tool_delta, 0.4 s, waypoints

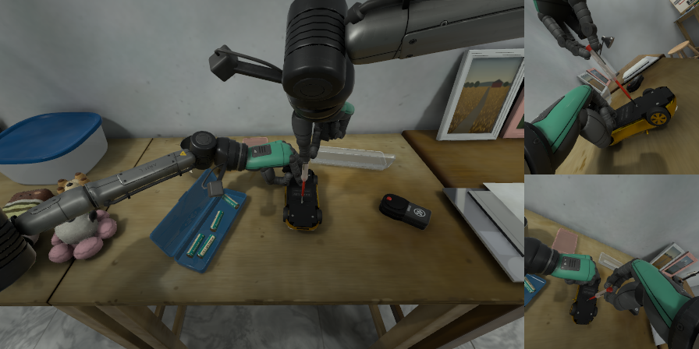R 72 240 321, 2 100 5, 38 -5 92, 2, tips 15 39 124, 24 57 125, 6 54 125, -10 43 56, -22 41 52. L 74 366 380, 59 80 6, -80 60 -5, 0, tips 21 -44 80, 17 -51 125, 6 -44 74, -10 -40 66, -22 -39 60. Base. Head 5 25. Camera 416, -2 67 74, 100 2 0

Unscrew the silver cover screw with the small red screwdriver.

R498501501499505411499t502509497i498491497m500498499r500500500l500500500 L500501502500500500500t500501500i499497500m500500500r500500500l500500501 B500500500 E499500
